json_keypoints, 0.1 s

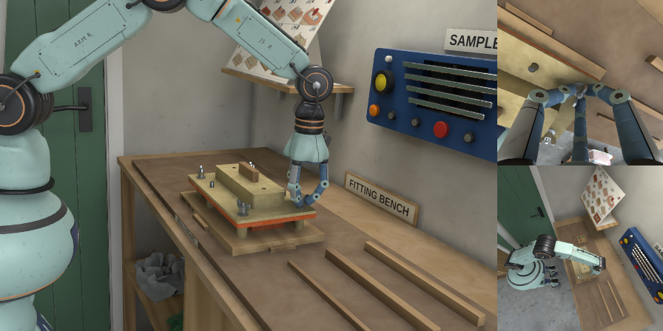R 527 -227 107, 0 0 -100, 0 -100 0, 13, tips 0 -15 147, 12 7 146, -12 7 146. Base. Camera -24 -1071 475, 43 86 -29, 90 -43 6
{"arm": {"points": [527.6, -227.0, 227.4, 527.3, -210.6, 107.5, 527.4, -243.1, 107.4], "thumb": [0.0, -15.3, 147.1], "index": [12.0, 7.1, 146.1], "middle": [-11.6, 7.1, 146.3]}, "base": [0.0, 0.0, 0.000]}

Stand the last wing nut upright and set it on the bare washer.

{"arm": {"points": [527.5, -226.9, 227.1, 527.1, -207.5, 107.1, 527.2, -246.2, 107.1], "thumb": [0.0, -19.4, 147.0], "index": [15.5, 8.6, 146.1], "middle": [-15.6, 8.6, 146.3]}, "base": [0.0, -0.2, 0.000]}
